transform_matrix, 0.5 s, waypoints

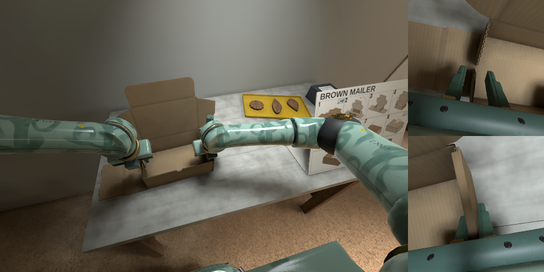R 529 -120 25, 45 2 -90, 4 -100 0, 9. L 502 118 82, 34 1 -94, 3 -100 0, 33. Base. Head -14 49. Camera 155 -19 552, 64 -16 -75, -24 -97 0
right matrix: 0.895 0.037 0.445 0.529 0.033 -0.999 0.017 -0.120 0.445 -0.001 -0.895 0.025; gripper: 0.009
left matrix: 0.942 0.029 0.335 0.502 0.027 -1.000 0.010 0.118 0.336 -0.001 -0.942 0.082; gripper: 0.033
base: 0.000 0.000 0.000
head: -0.247 0.848

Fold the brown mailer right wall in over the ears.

right matrix: 0.891 0.027 0.453 0.537 0.025 -1.000 0.011 -0.127 0.453 0.002 -0.891 0.022; gripper: 0.005
left matrix: 0.990 0.029 0.141 0.529 0.028 -1.000 0.012 0.204 0.141 -0.008 -0.990 0.099; gripper: 0.012
